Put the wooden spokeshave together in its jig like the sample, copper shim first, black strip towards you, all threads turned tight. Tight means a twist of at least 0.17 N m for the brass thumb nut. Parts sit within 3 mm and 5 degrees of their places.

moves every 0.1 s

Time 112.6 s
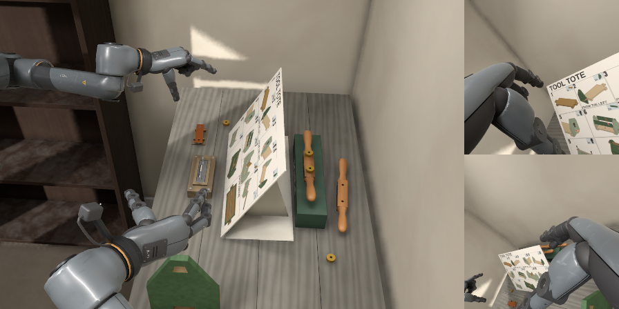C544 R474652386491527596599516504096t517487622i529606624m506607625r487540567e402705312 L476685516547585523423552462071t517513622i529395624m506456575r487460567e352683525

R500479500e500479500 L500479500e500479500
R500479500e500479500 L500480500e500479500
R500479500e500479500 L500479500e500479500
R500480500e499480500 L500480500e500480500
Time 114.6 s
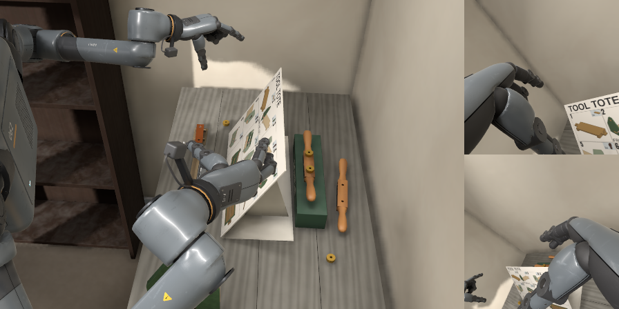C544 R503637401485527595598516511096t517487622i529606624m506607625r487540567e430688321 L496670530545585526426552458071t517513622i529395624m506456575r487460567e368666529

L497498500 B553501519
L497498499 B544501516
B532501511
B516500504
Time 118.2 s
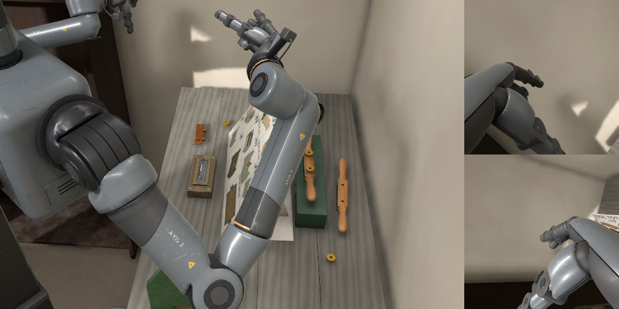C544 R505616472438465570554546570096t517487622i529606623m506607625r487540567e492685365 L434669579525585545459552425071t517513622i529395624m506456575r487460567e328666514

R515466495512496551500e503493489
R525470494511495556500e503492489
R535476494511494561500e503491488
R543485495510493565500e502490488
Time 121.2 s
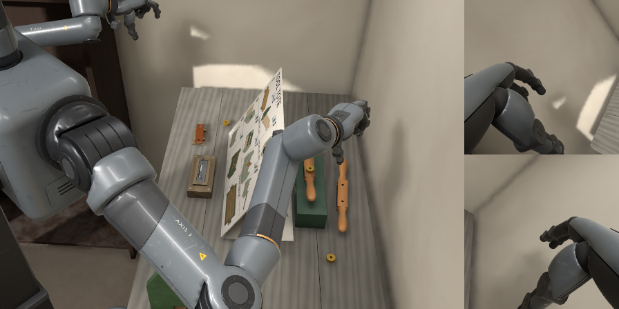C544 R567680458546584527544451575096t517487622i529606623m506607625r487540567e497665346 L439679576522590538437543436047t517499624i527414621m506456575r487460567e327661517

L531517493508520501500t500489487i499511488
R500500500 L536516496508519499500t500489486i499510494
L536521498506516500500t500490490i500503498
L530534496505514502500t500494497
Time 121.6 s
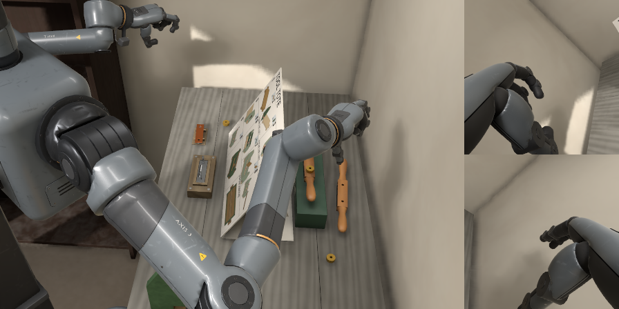C544 R567680458546584527544451575096t517487622i529606623m506607625r487540567e497665346 L453687574531586540421547459026t517484609i526427609m506456575r487460567e333664520

L524546492504513502500t500496500i499506498m500500499r500500499
L517553488502512502500t500499499i500501500r500501500
L513556486501510503500t500497498i500502500r500501500
L510557486496509508500t501489496i500508497m500500498r500500498
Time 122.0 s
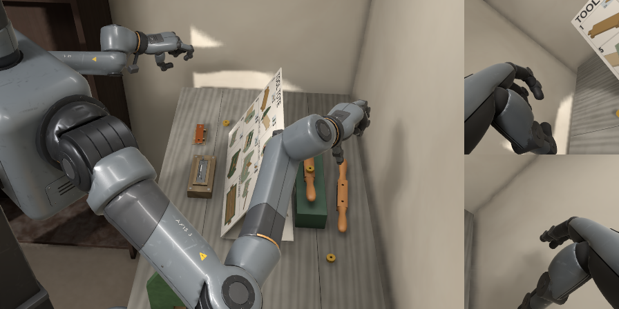C544 R567680458546584527545451575096t517487622i529606623m506607625r487540567e497665346 L462709569533586538414544476021t517481608i526429608m506456574r487460567e340673518

L509556486490508513500t500499500i500500501m500500501r500499500e519487520
L509554488484507517500t500495499i500504499m500500499r500499499e527474531
L507553489481506519500t499504501i500495502m500500501r500500501e536471532
L506547490483505518500r500500501e539477526
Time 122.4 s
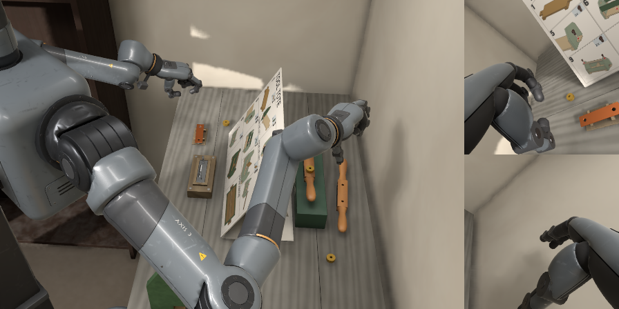C544 R567680458546584527545451575096t517487622i529606623m506607625r487540567e497665346 L465733563516597516404519479014t518475606i526433608m506456574r487460566e351665529

L505541490486504515500m500500501
L505532490490503510500t500501501
L505521493494501505500
L503511496497500502500
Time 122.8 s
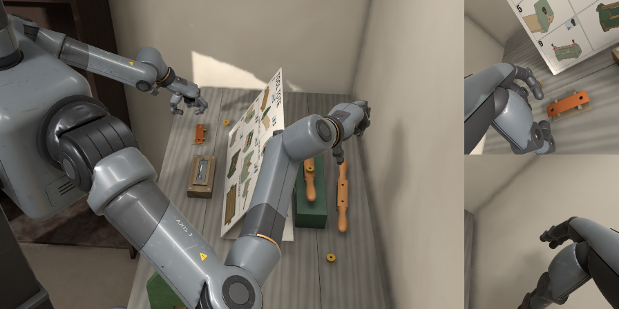C544 R567680458546584527545451575096t517487622i529606623m506607625r487540567e497665346 L467747559501600501402501482019t517478608i526429609m506456575r487460567e364663533

hold
hold
L500500500
L501501500
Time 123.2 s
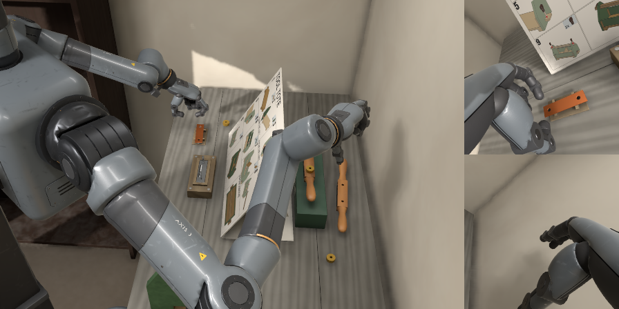C544 R567680458546584527544451575096t517487622i529606623m506607625r487540567e497665346 L467748559500600500402500482019t517478608i526429609m506456575r487460567e365663533

L505506498500501500500
L510512495
L514518493
L516522493
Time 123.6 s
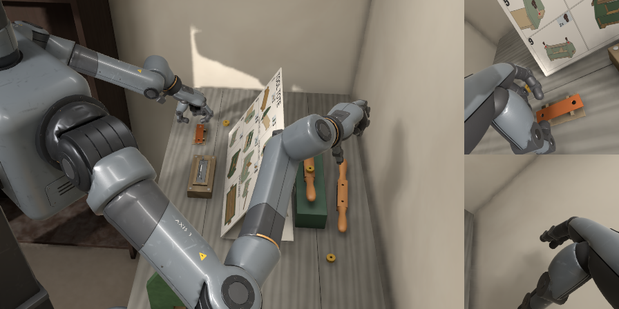C544 R567680458546584527544451575096t517487622i529606623m506607625r487540567e497665346 L472754557500600499401500483019t517478608i526429609m506456575r487460567e369666531

L513522494501501500500
L508519496
L503517499
L500514500
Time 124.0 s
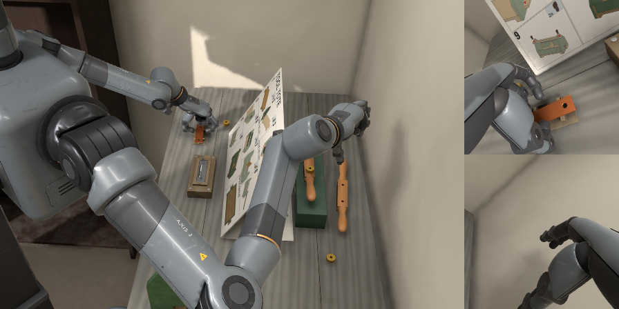C544 R567680458546584527545451575096t517487622i529606623m506607625r487540567e497665346 L475762555500600500401500484019t517478608i526429609m506456575r487460567e376671528

L500509500
L500503500
hold
hold
L499499500t500498500i500502500
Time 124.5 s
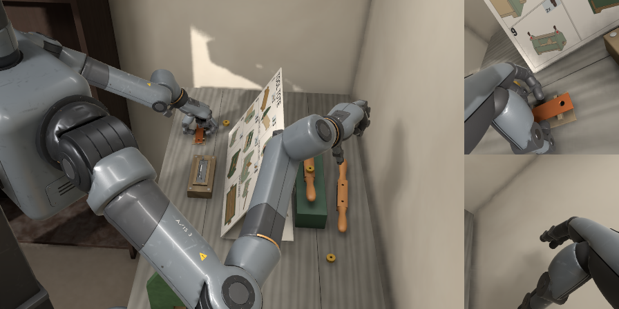C544 R567680458546584527545451575096t517487622i529606623m506607625r487540567e497665346 L475764555500600500401500484019t517478608i526429609m506456575r487460567e377672528

L498499500t500495500i499505500
hold
Li499505500
Li499505500
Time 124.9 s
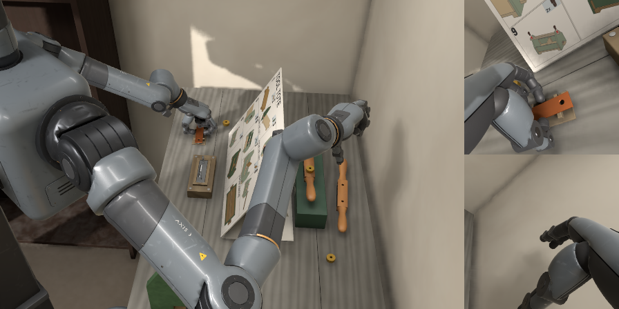C544 R567680458546584527544451575096t517487622i529606623m506607625r487540567e497665346 L475764555500600500401500484012t517474608i526434609m506456575r487460567e376672528

Lt500499500i499505500
Lt500498500i499505500
Li500501500
Lt500499499i500501499
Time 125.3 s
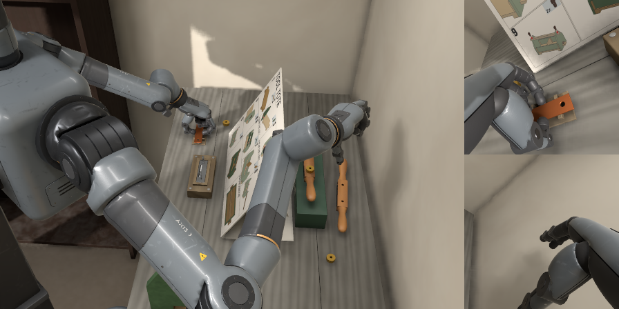C544 R567680458546584527544451575096t517487622i529606623m506607625r487540567e497665346 L475764555500600500401500484009t517473608i525438609m506456575r487460567e376672528

Lt501497498i500503498m500500497r500500497
hold
Lt501496499i500505499m500500497r500500497
L500498499i500505498m500500497r500500497
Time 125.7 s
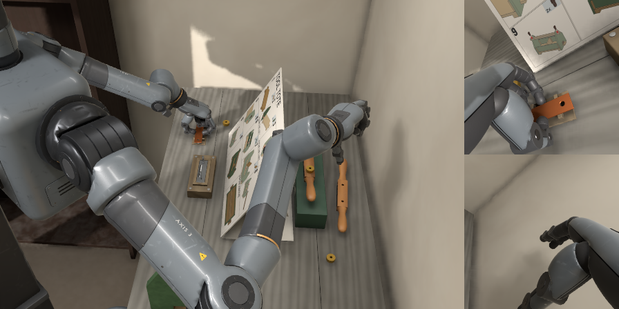C544 R567680458546584527544451575096t517487622i529606623m506607625r487540567e497665346 L475764555500600500401500484008t517472608i525438609m506456572r487460564e376672528

L500495500m500500497r500500497
L500492500m500500497r500500497
L500490500
L500488500
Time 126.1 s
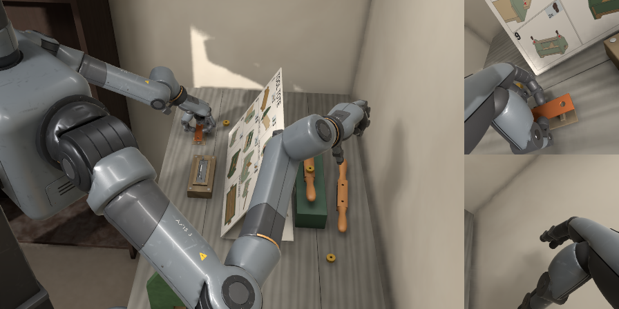C544 R567680458546584527545451575096t517487622i529606623m506607625r487540567e497665346 L475761555500600500401500484008t517472608i525439609m506456568r487459560e375671528

L500487500m500500499r500499499
L500489500
L500493500
hold
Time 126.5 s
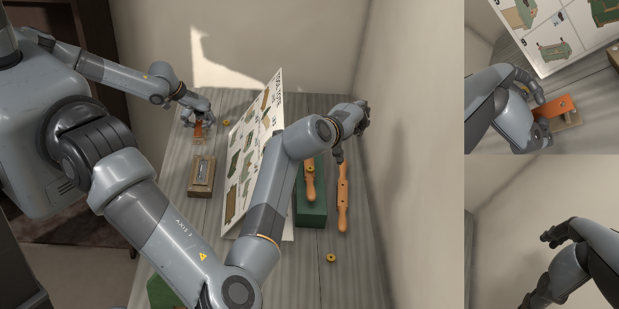C544 R567680458546584527544451575096t517487622i529606623m506607625r487540567e497665346 L475756555500600500401500484008t517472608i525439609m506456567r487459559e373669530

L500499500
hold
hold
L503493492501500498500
L507485485502500496500
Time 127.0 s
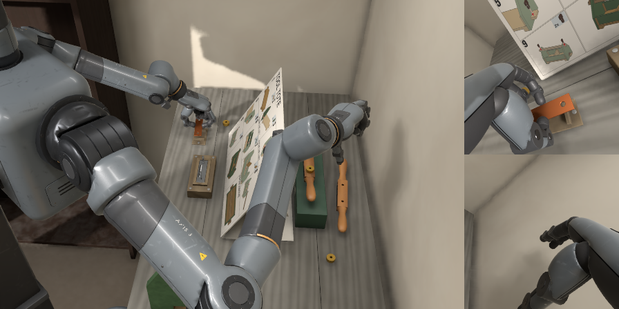C544 R567680458546584527545451575096t517487622i529606623m506607625r487540567e497665346 L475755554501600501401501484008t517472608i525439609m506456567r487459559e372670530

L510476483506501492500
L512469484509501488500t501495498i500505498m500499498r500499499
L512465484510501485500
L511463484510501485500m500500497r500499498
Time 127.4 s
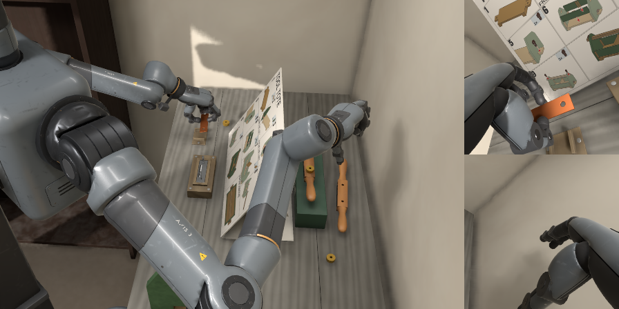C544 R567680458546584527545451575096t517487622i529606623m506607625r487540567e497665346 L481743547517598512403518486009t517472608i525439609m506455566r487458559e364675525

L508462480507501489500
L505464473503502493500
L499476465500502497500
L492492458498501499500
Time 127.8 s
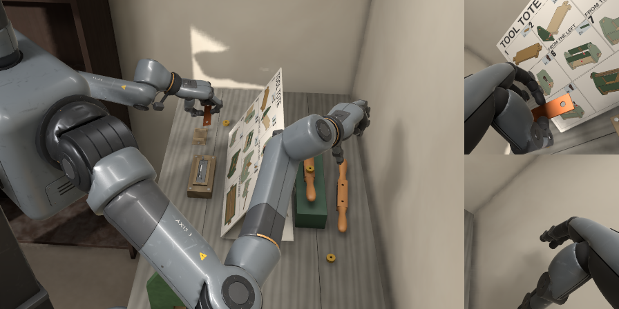C544 R567680458546584527544451575096t517487622i529606623m506607625r487540567e497665346 L483729536528594517405530490008t517472608i525439609m506456564r486457557e358679521

L490505454496501502500e490510487
L491514454495501506500e497508490
L496518460493501510500
L501521467491501514500
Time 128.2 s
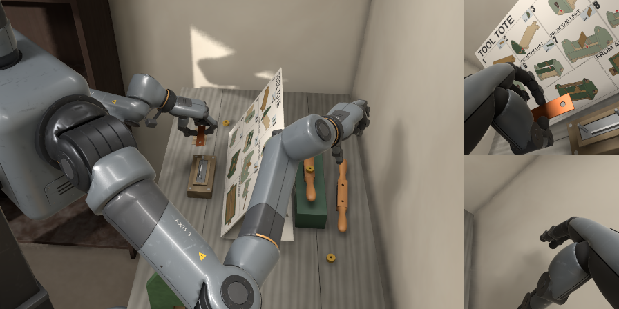C544 R567680458546584527544451575096t517487622i529606623m506607625r487540567e497665346 L479733517521597510403522489008t517472608i525439609m506456564r486457557e357683516

L507522473492501516500
L509525477494501516500
L506524486496501510500
L502520494498500504500
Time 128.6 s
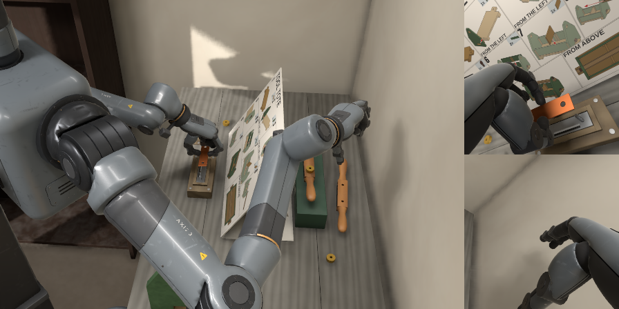C544 R567680458546585527545452575096t517487622i529606623m506607625r487540567e497665346 L482744508501600501401501489008t517472608i525439609m506456564r486457557e368684517

L500511499
hold
hold
L500500500
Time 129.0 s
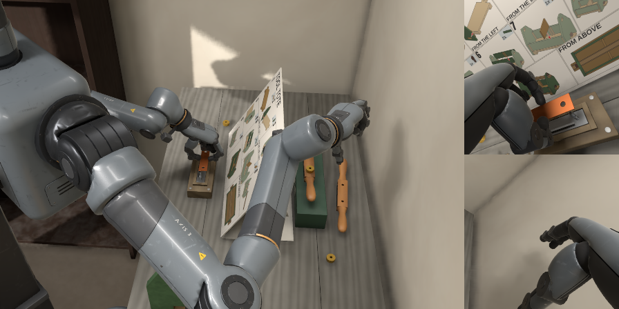C544 R567680458546584527544451575096t517487622i529606623m506607625r487540567e497665346 L482747507500600500401500488008t517472608i525439609m506456564r486457557e369685516

L500501500
L498503500
L495505500500500501500
L494505500
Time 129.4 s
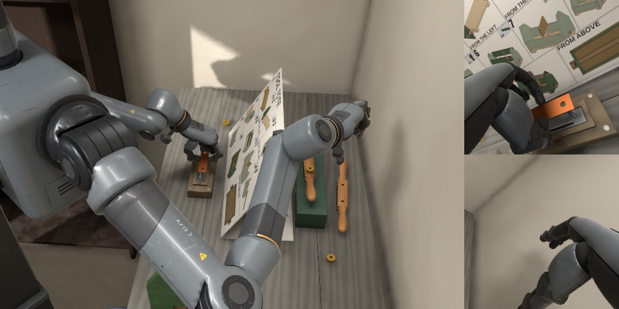C544 R567680458546584527545451575096t517487622i529606623m506607625r487540567e497665346 L481748507499600500401499488008t517472608i525439609m506456564r486457557e369685516

L496504500499500501500
L498503499
L500503500
hold
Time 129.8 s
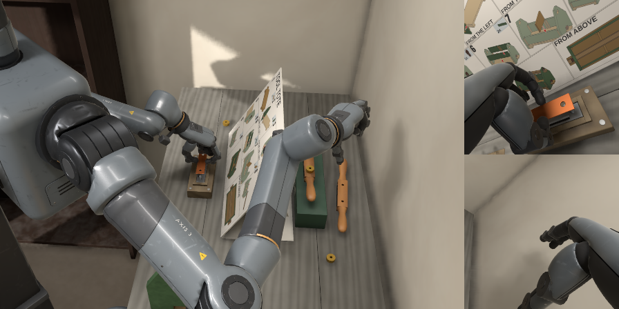C544 R567680458546584527544451575096t517487622i529606623m506607625r487540567e497665346 L480750507498600499401498488008t517472608i525439609m506456564r486457557e368685515

hold
hold
L499500499501500501500
L499501499501500502500
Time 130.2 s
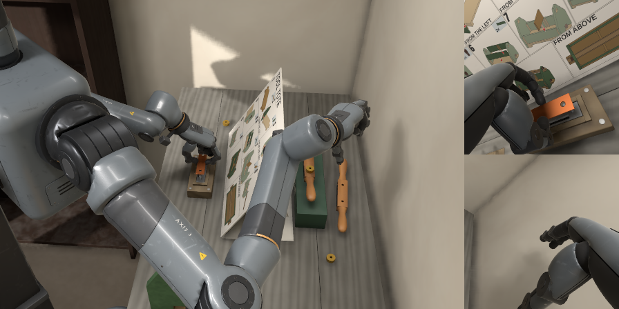C544 R567680458546584527544451575096t517487622i529606623m506607625r487540567e497665346 L480750507497600500401497488008t517472608i525439609m506456564r486457557e368685515

L500501500
L500502501
L500503500
L500503500
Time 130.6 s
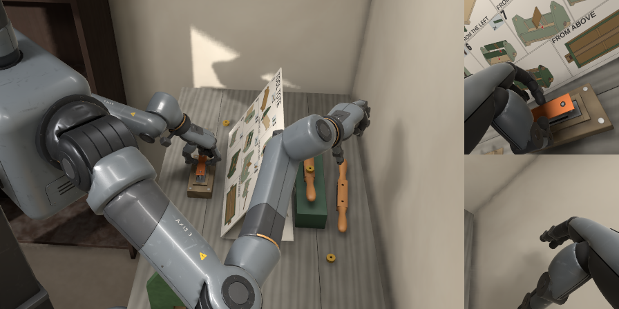C544 R567680458546584527545451575096t517487622i529606623m506607625r487540567e497665346 L480751507497600500401497488008t517472608i525439609m506456564r486457557e369686515

L500502500
hold
hold
hold
L500506500
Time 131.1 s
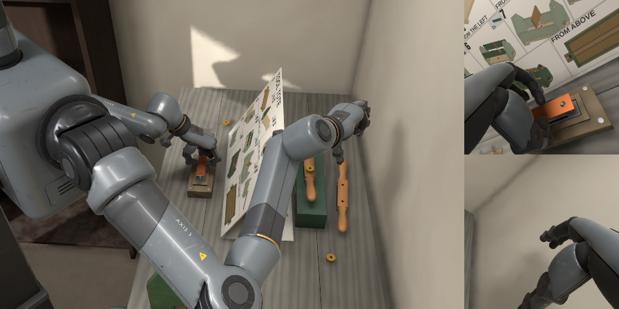C544 R567680458546584527545451575096t517487622i529606623m506607625r487540567e497665346 L480752507497600500401497488008t517472608i525439609m506456564r486457557e369686515

L500511500
L500514500
L500512500
L499508499
